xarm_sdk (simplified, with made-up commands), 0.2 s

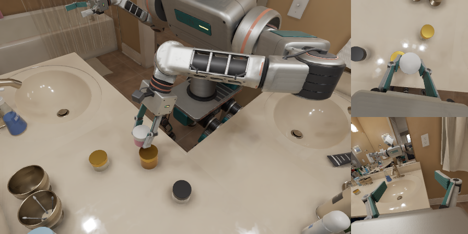R 497 -543 226, 99 11 -7, 11 -99 -8, 144. L 666 245 109, 40 -3 -92, -6 -100 0, 53. Camera 887 592 627, -50 -47 -72, -73 69 6
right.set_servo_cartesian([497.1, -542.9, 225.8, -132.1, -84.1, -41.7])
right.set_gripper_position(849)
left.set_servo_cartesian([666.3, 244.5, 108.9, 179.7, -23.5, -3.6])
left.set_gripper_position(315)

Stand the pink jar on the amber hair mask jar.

right.set_servo_cartesian([497.2, -542.8, 225.8, -132.3, -84.1, -41.5])
left.set_servo_cartesian([671.2, 277.4, 99.3, 179.7, -23.5, -0.7])
left.set_gripper_position(258)
